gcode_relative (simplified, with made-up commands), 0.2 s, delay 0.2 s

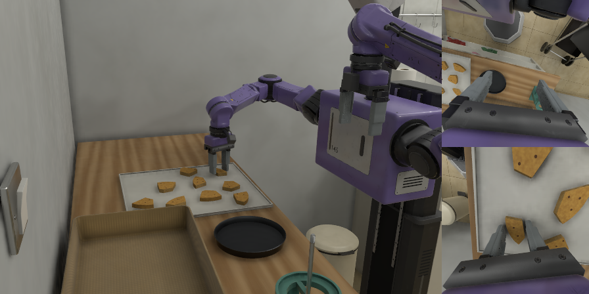R 395 -344 27, 0 0 -100, 96 30 0, 43. L 260 200 318, 0 0 -100, 0 100 0, 94. Base. Camera 866 954 566, -33 -89 -32, -94 34 1

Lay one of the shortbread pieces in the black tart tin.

T1 G91 G1 X0.0 Y0.0 Z0.0 A0.0 B0.0 C0.0 S39.2
